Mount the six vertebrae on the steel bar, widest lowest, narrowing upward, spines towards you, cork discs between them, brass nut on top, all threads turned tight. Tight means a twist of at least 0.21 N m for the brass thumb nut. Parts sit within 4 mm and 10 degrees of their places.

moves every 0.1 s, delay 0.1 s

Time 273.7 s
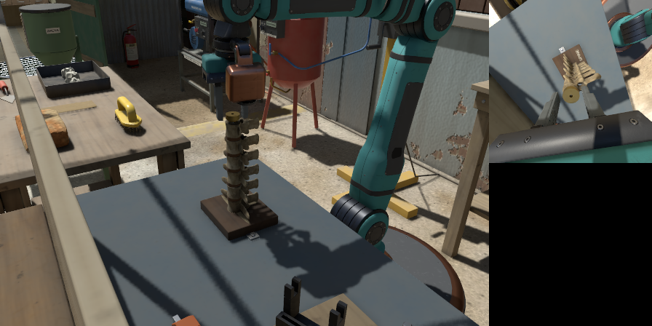C526 R495573462499600500589501546042

R501499500500429500500
R501499500501429500500
R501499501501429500500
R501499501501432500500
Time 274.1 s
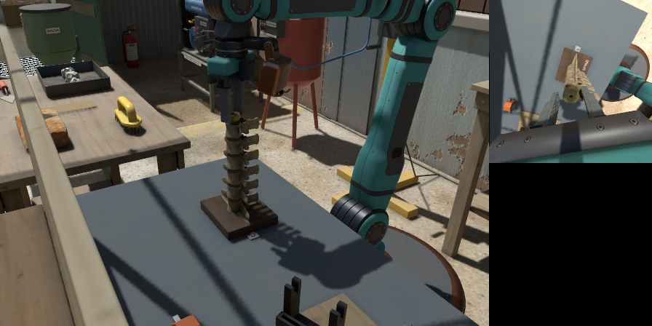C526 R495573462500600500528500596042

R501499501500451500500
R501499500500472500500
hold
hold
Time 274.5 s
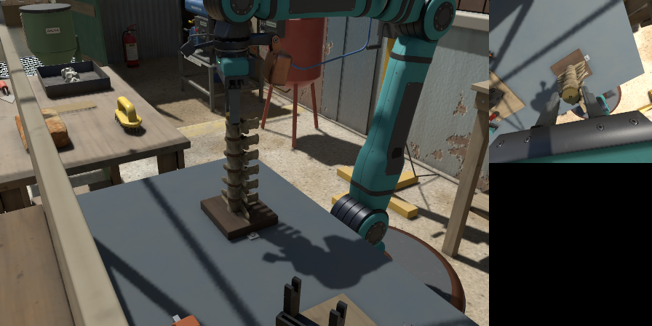C526 R495573462500600500476500597042

hold
hold
R501499501
R501499501500501500460
R501499501500500500460
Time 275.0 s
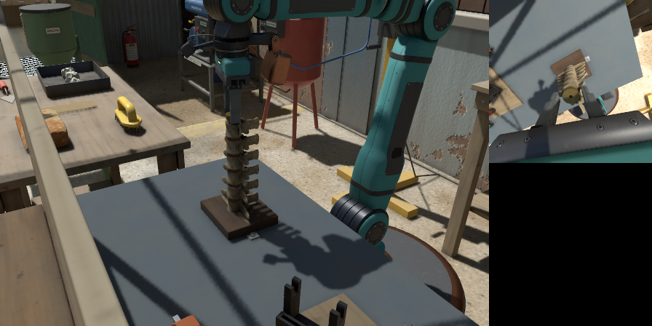C526 R495573462500600500475500597034

R501499501500500500466
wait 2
R501500501
R501500501500504500500
R501500501500523500500
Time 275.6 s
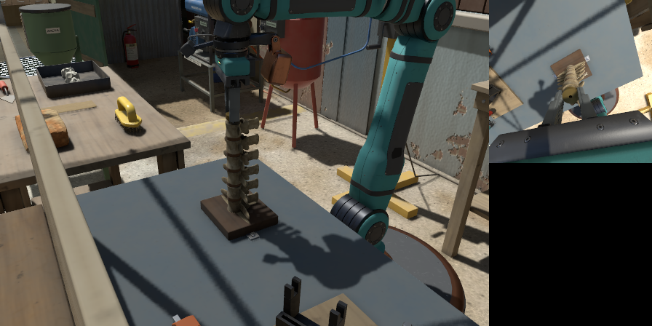C526 R495573462500600500476500597027

R501500501500545500500
R501500501500563500500
R501500501500571500500
R501500501500573500500
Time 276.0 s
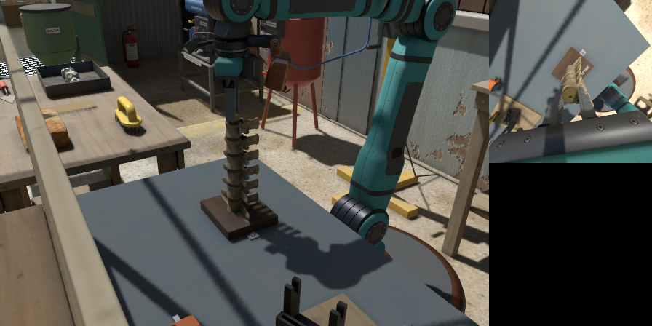C526 R495573462500600500534500594027

R501500501500574500500
R501500501500574500500
R501500500500574500500
R501500500500574500500
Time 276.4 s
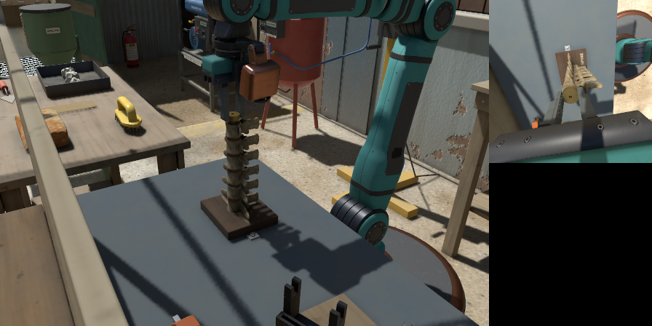C526 R495573463500600500593500538027

R500500500500574500500
R500500500500574500500
R500500500500574500500
R500500500500574500500
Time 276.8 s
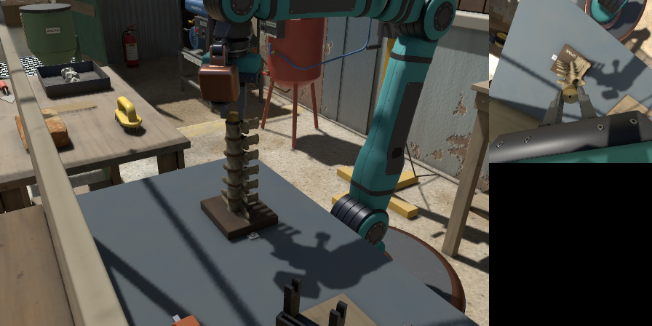C526 R495573463500600500590500457027

R500500500500574500500
R500500500500574500500
R500500501500574500500
R500500501500575500500
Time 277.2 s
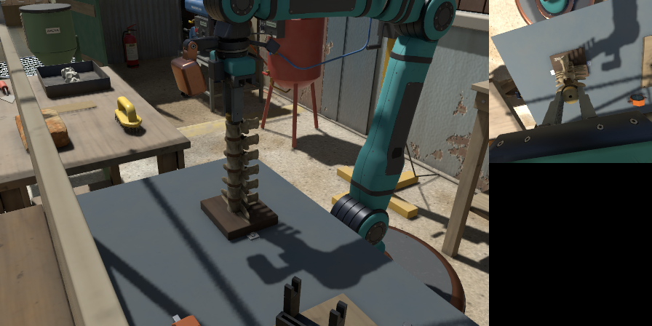C526 R495573462500600500529500404027

R500500501500575500500
R500500501500574500500
R500500501500574500500
R500500501500574500500
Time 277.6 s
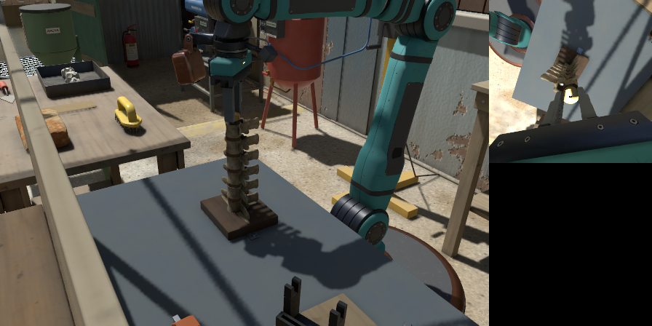C526 R495573462500600500448500415027

R500500501500574500500
R500500501500574500500
R500500501500574500500
R500500501500574500500
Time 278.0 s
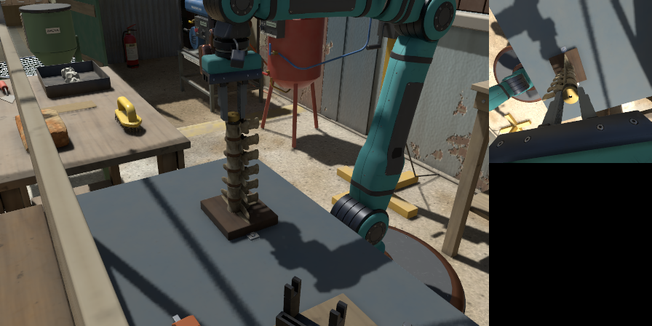C526 R495573462500600500402500482027

R500500501500574500500
R500500501500574500500
R500500501500571500500
R501500501500551500500
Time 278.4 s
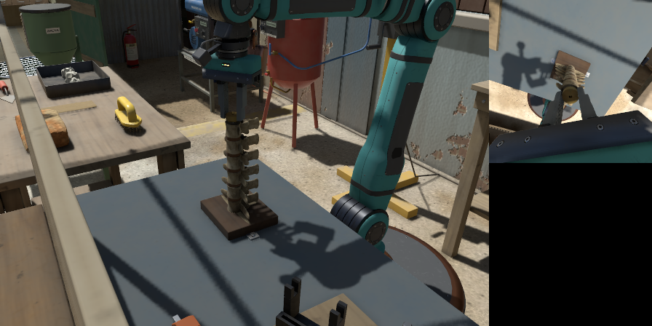C526 R495573462500600500420500560027

R501500501500529500500
hold
hold
hold
